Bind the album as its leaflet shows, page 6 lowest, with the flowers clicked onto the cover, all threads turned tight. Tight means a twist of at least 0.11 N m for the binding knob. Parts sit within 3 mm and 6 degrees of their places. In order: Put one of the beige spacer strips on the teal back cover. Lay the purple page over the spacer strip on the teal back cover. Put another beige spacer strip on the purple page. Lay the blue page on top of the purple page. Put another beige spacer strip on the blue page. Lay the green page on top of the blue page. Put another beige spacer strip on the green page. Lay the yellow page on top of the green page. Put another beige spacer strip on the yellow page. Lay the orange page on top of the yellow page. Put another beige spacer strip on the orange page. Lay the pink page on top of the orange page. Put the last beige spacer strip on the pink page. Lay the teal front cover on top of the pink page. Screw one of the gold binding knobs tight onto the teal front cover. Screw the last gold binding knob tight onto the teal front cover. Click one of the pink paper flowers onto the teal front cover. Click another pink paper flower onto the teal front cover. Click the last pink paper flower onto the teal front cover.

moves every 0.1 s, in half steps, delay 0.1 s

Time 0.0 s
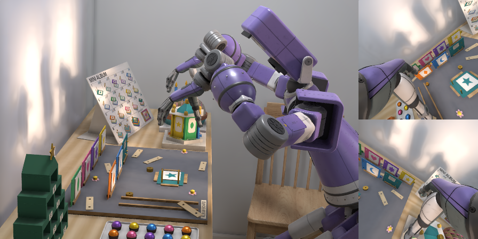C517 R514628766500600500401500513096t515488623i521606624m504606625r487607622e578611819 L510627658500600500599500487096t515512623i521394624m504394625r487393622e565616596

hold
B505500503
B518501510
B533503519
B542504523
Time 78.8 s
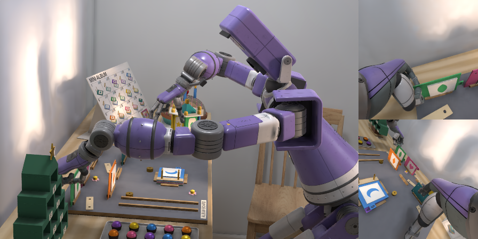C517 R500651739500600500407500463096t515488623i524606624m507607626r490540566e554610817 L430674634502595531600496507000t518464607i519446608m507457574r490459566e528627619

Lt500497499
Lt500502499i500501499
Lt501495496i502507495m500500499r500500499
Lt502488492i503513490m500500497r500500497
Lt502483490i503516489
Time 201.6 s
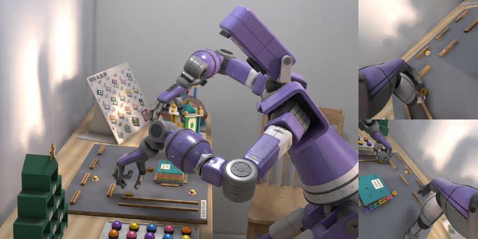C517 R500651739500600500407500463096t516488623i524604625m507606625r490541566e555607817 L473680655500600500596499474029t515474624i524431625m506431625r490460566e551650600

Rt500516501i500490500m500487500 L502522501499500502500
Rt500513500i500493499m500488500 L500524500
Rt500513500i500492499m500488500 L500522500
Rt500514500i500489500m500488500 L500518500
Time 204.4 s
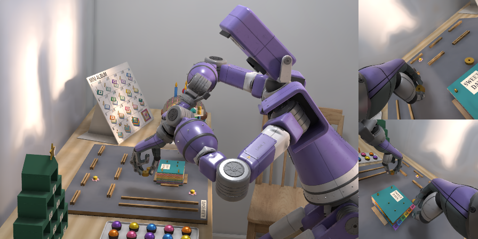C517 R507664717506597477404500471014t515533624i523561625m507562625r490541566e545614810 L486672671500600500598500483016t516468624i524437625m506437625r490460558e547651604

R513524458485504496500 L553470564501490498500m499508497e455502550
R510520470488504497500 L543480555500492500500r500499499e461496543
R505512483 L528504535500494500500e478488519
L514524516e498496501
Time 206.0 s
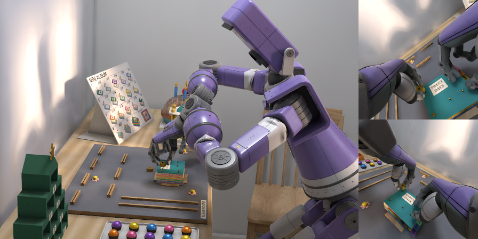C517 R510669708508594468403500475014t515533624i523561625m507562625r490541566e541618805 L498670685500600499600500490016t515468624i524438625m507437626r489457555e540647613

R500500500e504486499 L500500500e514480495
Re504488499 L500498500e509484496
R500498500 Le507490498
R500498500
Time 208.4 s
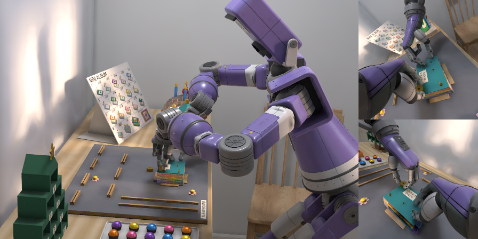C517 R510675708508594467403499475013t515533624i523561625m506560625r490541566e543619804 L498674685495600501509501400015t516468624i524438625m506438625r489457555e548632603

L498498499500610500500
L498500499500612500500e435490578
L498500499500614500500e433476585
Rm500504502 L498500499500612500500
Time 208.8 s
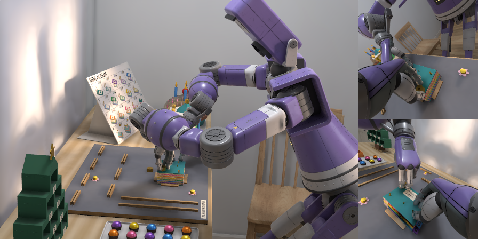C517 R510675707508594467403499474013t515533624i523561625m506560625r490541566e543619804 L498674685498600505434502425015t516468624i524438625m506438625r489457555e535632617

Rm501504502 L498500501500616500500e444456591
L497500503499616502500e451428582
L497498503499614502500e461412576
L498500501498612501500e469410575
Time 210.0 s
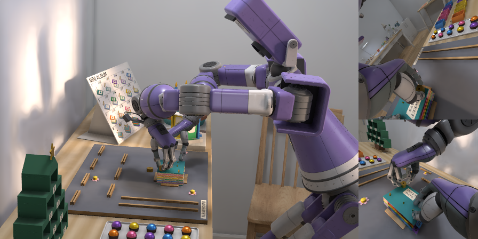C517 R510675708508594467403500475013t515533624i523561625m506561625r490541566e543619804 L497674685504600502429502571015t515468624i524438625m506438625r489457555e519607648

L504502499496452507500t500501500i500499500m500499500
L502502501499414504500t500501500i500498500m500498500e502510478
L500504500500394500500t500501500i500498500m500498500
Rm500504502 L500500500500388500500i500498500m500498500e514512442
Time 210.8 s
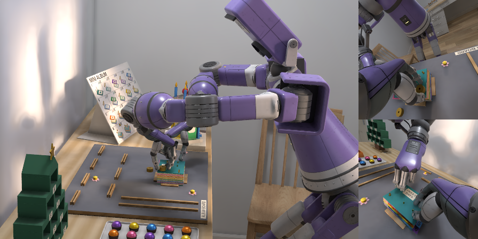C517 R510675708508594467403499475013t515533624i523561625m506561625r490541566e543619804 L498675685499600499413499451022t515472624i524435625m506435625r489457555e524609631

L500500500502386501500e552490408
L500500500502388501500
L500498500502396501500e551472433
L500498500502402501500
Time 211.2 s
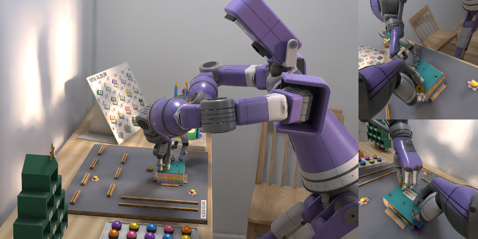C517 R510675708508594467403500475013t515533624i523561625m506561625r490541566e543619804 L498675685500600498478499402021t515472624i524436625m506435625r489457555e534607612

L500500500501414502500e528454472
L500500500501432502500
Rm501504502 L500498500502440501500e513472491
L502500501502442499500e512504487
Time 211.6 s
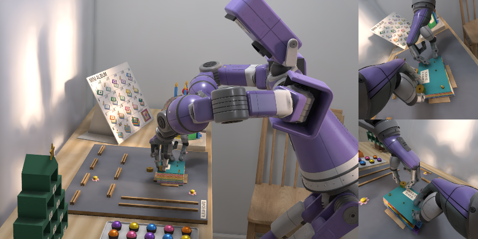C517 R510675708508594467403499475013t515533624i523561625m506561625r490541566e543619804 L497675685499600499537499407021t515472624i524436625m506435625r489457555e541598605

Re500504500 L501502502501438498500e511536484
L499502502500428500500e509562484
L494498498499420502500t500500501i500499500r500501503e502574494
Rm500504502 L495500496499410502500e486570515
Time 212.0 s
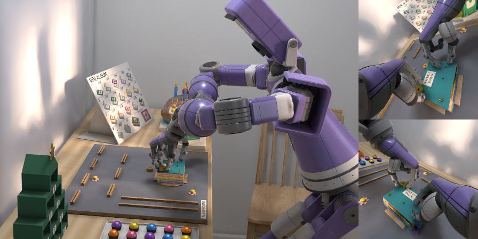C517 R510675708508594467403499475014t515533624i523561625m507562626r490541566e543619804 L498675685501600499576499435021t515472624i524436625m506435625r489457555e543604602

L496500499499396502500r500501502
Rm499504502 L498498501501420502500
L498498501499462502500t500500499
Lt500499499
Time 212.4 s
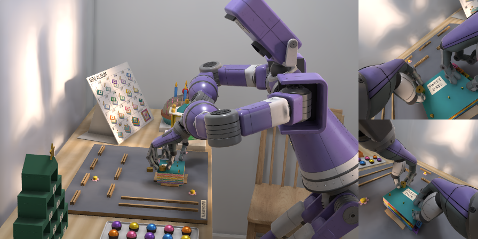C517 R510675708508594467403499475014t515533624i523561625m506562626r490541566e543619804 L497675685500600500599500490022t515473625i524435625m506435625r489458558e538615608

hold
Lm501501500r501501505
L500502500500502500500t499500500i500504500m501504500r501501508
L502502501501504498500t499500500
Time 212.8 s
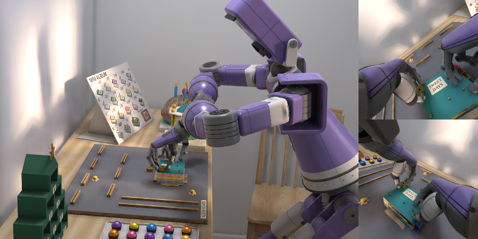C517 R510675708508594467403499475014t515533624i523561625m506562626r490541566e543619804 L497675685500600500600500491022t515473624i524435625m506435625r490459561e537615609

Rm501503502 Lt500500501i500504500m500505500
L500502500500504500500i500504500m499500500
L500502500500506500500i500505500
L502502499500510500500t500497499i499501500m500501499
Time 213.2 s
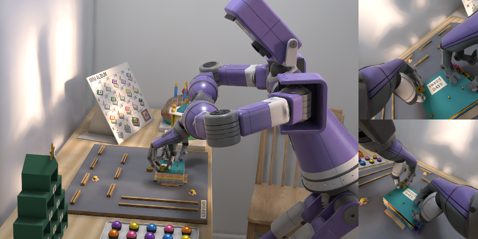C517 R510675708508594467403499475013t515533624i523561625m507561626r490541566e543619804 L497675685500600500599500488019t515473625i524440625m506438625r490459566e537615608

L502502501500538500500t501492498i499502499m500504499r500500499
Rm500503501 L502502501501578498500t501490498i499503499m500505499r500500497e536480460
L501502498501594498500t500491498i499504498e532462465
L501500498500584500500t500491498i499505498m500506498r500500497
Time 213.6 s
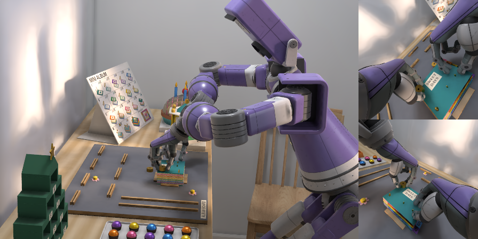C517 R510675708508594467403499475014t515533624i523561625m507561626r490541566e543619804 L498675685501600499587499451016t516470624i524439626m506438626r490459564e541613604

L500500500500578500500t499490497i499506498m500507497r500500497
L498500499502576499500t499489497i499507498
L499500498502574499500t499487496m500508497r500500497
L498500499502574501500i499507498
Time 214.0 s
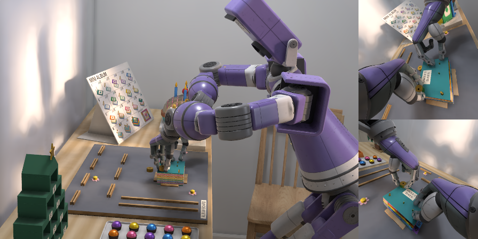C517 R510675708508594467403499475014t515533624i523561625m507562625r490541566e543619804 L498675685501600499547499412015t516470624i524440625m506439625r490459561e544608601

L498500499500580500500r500499497e480532521
L500500500500588500500
L500500500500598500500r500499498
Rm499502501 L500500500500604500500
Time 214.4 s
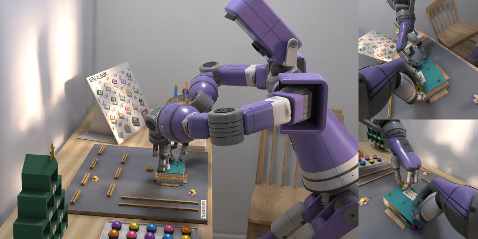C517 R510675707508594467403499475014t515533624i523561625m507562625r490541566e543619804 L498675685500600499487499401015t516470624i524440625m506439625r490458557e539613606

L500500500500612500500r499499499e443510582
L500500500500614500500
L500500500500612500500e450496594
L500500500498612499500
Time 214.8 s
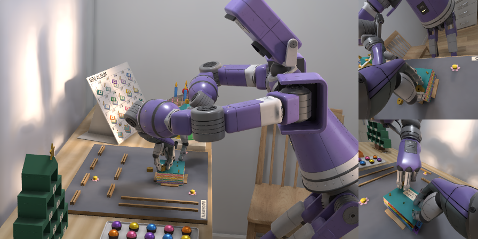C517 R510675707508594467403499475014t515533624i523561625m506562625r490541566e543619804 L498675685500600501418500443015t516470624i524441625m506439625r489457556e528616622

Rm500502501 L500500500498614501500
L499500502498614501500e475480578
Rm501502501 L499500502498614501500e479456569
Rm501502502 L500500500498612501500e488448553
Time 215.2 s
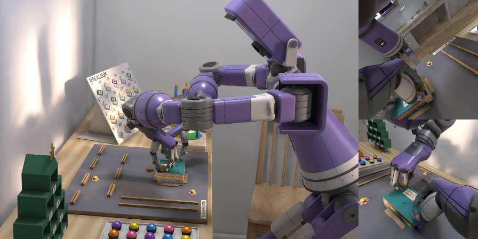C517 R510675707508594467403499475013t515533624i523561625m506561625r490541566e543619804 L498675685501600501403500522015t516470624i524441625m506439625r489457556e521614640

L500500500498600501500e494452538
L500500500498560499500
Lt498486496i499505498
Rm500503502
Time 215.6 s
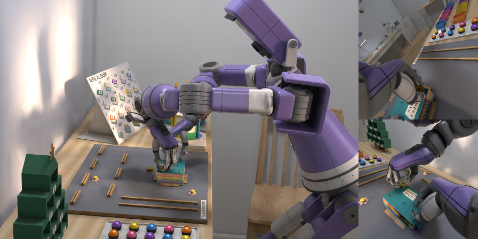C517 R510675708508594467403499475013t515533624i523561625m507561625r490541566e543619804 L498675685501600500430501571015t516470624i524441625m506439625r489457556e519606648

hold
Rm500504502 Lt498491498i499503499m500505498
L500500500499498502500t500498500i500501500m500501500
L500500500499482502500t500501500i500499500m500499500
L500500500499442502500t500501500i500499500m500499500
L500502500499408502500t500502500i500498500m500498500e503514474
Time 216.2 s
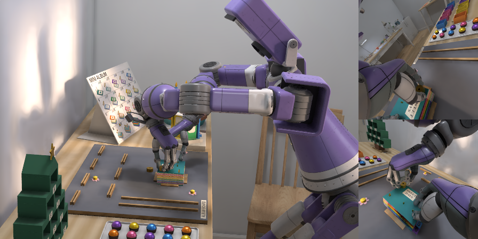C517 R510675708508594467403499475013t515533624i523561625m506561625r490541566e543619804 L498675685501600500426501567017t516472625i525440625m506438626r489457556e519606648

Rm500504501 L499502498498394501500t500502500i500498500m500498500
L498500499499388502500i500498500e515508438
L500500500500386500500
L501500498500386500500t499499500i499497500m500498500r500502504e530502413
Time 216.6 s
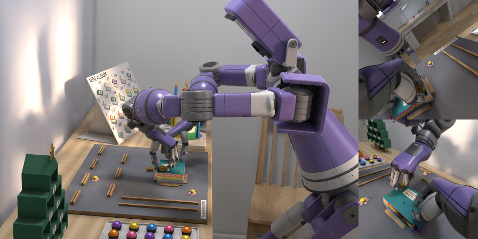C517 R510675708508594467403499475013t515533624i523561625m506561625r490541566e543619804 L498675685500600500400500499022t516474625i525437625m507436626r489457556e521609639

L501500498500384500500r500501505e538494407
L498500499500386500500r501501505
L498500499501386502500r501501505e554486409
Rm500503502 L498500499501390502500r500501505
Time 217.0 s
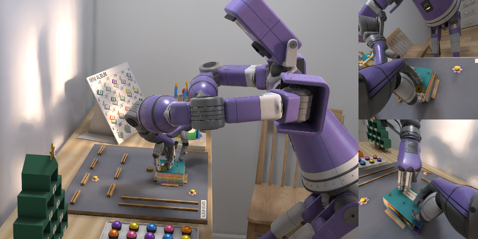C517 R510675708508594467403499475014t515533624i523561625m506562625r490541566e543619804 L498675685501600499436500423023t515473625i524434625m507434626r490459561e529609620

L500500500501398502500e548470438
L502502501499408502500r500500502
L502498501502420501500e526452474
L500498500502436501500
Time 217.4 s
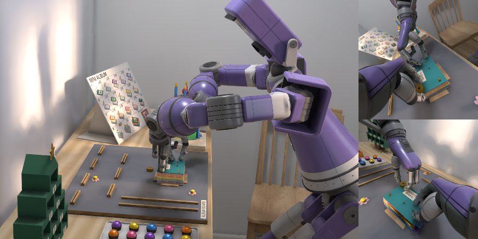C517 R510675708508594467403499475014t515533624i523561625m506562625r490541566e543619804 L498676685500600498507498400023t515473625i524434625m507434626r490460566e539602607

L500500500500444500500
L502502501500448500500e507482496
L502500501501444498500e511524482
Re500504500 L500502500500436500500e510560478
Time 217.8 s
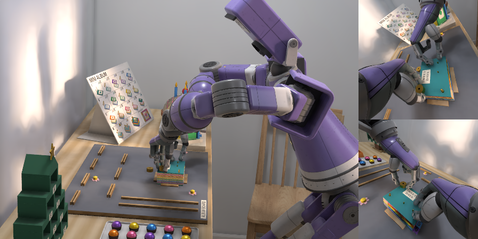C517 R510675708508594467403499475014t515533624i523561625m506562625r490541566e543619804 L498675685500600499549499413023t515473625i524434625m507434626r490460566e541594606

Rm501503502 L498500499499426502500e507574483
L496498499499418502500e494568500
L496500499500404500500
L498500499499408502500
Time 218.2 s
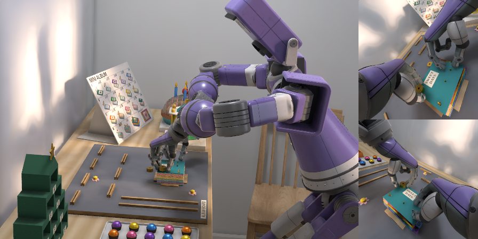C517 R510675708508594467403499475014t515533624i523561625m507561626r490541566e543619804 L498675685501600499587499450023t515473625i524434625m507434626r490460566e542607603

L498498501499448502500
Rm500503501
Rm499503501 L498500499500498500500
hold
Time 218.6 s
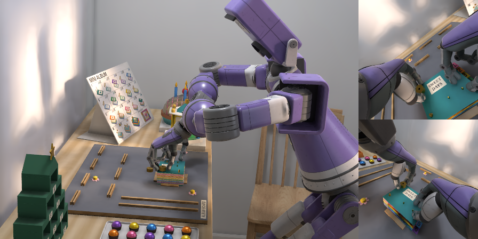C517 R510675708508594467403499475014t515533624i523561625m507562626r490541566e543619804 L498675685501600500600500490023t515473625i524434625m507434626r490460566e536612609

hold
Lt500494500i500505500m500505500
Rm500502501 L500500500t500493500m500506500
L500500500498502499500t500498499i500505500m500506499
L500500500498504499500t500497499i500501500m500502499
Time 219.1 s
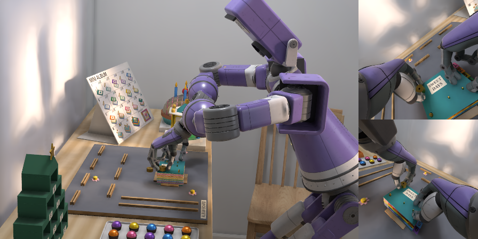C517 R510675707508594467403499475014t515533624i523561625m506562625r490541566e543619804 L498675685500600500600500490018t515471625i524437626m507438626r490460566e536611609

L500500500500506500500t500491497i499503499m500504498r500500499
L500500500500516500500t501484496i499505498m499505498r500500497
L500500500500550500500t501482495i499508497m499507497e524484473
Rm500501501 L500500500500586500500r500500497
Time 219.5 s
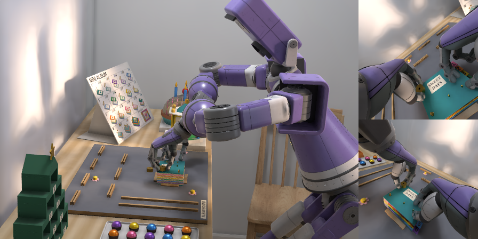C517 R510675707508594467403499475014t515533624i523561625m506562625r490541566e543619804 L498675685500600499599499484017t515470625i524438626m506439626r490460565e537611608

L502500501501592498500t501485496r500500497e532468467
L502500501502580499500t501484495m500507497
L499500502502574499500r500500497
L500500500500572500500
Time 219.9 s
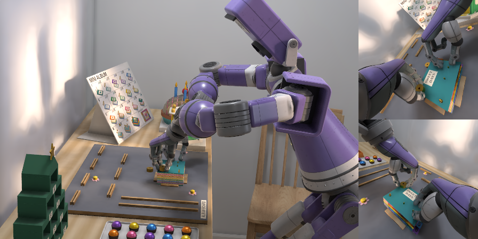C517 R510675707508594467403499475013t515533624i523561625m506561625r490541566e543619804 L498675685501600499571499430015t516469625i524438625m506439625r490460561e543605602

L500500500500568500500r500499497e489488511
Re498496499 L499500502500566500500
L502500501500570500500
L502500501501582498500t500485495i498509497r500499498
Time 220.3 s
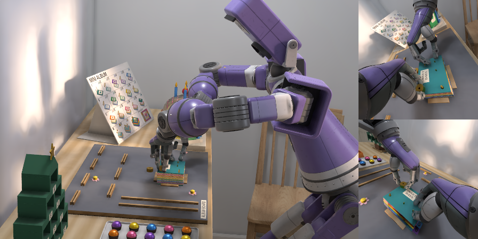C517 R510675708508594467403499475013t515533624i523561625m506561625r490541566e543619804 L498675685500600499528499404015t516469625i524438625m506439625r490459558e541603604

L502500501501592498500e461530543
L502500501500602500500
L502500501500610500500e446518577
L502500501501614498500
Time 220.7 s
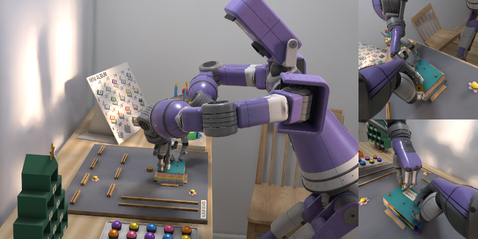C517 R510675707508594467403499475013t515533624i523561625m506561625r490541566e542619804 L498675685500600499462499407015t515469624i523438625m506439625r490458556e534610612

L502500499501614498500e452504593
L502500499500614500500
Rm500502501 L502500499498614501500e468494587
L502500499498614501500
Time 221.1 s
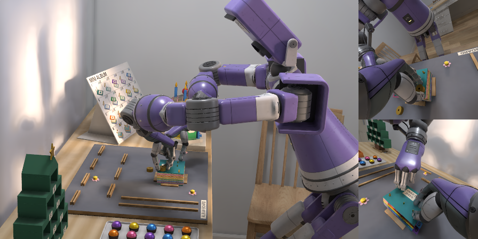C517 R510675707508594467403499474013t515533624i523561625m506561625r490541566e543618804 L498675685500600501406501465015t515469624i523438625m506440625r490458556e524612631

L501500498498612501500e482488566
L501500496498612501500
L501500498498608501500e493464540
L499500498498566499500
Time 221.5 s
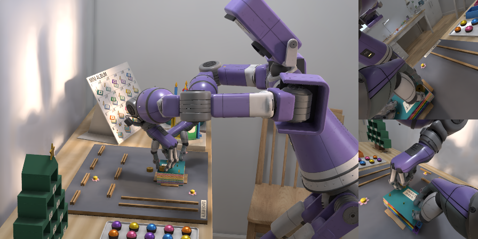C517 R510675707508594467403499474013t515533624i523561625m506561625r490541566e543618804 L498675685500600501412500548015t515470625i523439625m506440625r490458556e520610645

hold
Lt499486496i499506498m500504498r500499500
L499500498499500502500t499487497m500503499
Lt500486496m500504498
